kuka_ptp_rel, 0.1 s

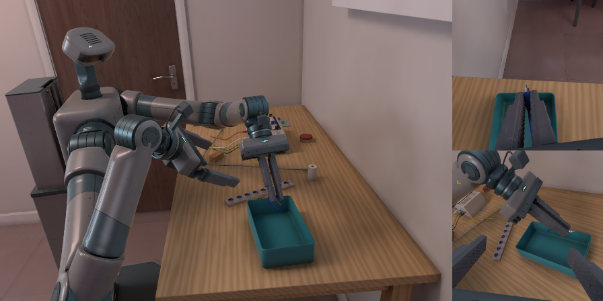R joints 1 68 56 132 -69 91 31, 408 -416 321, 64 51 -58, 33 -86 -39, 128. L joints 82 -21 -65 66 -106 72 -4, 554 -416 195, 5 -63 -77, -100 -8 0, 10. Torso joints 589. Base. Camera 318 -1188 712, 13 90 -42, 98 -17 -7

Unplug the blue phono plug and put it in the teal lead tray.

L: PTP_REL {A1 -0.98, A2 -0.37, A3 -1.20, A4 -1.00, A5 -0.33, A6 -0.42, A7 -0.49}
L: GRIP(0.0)
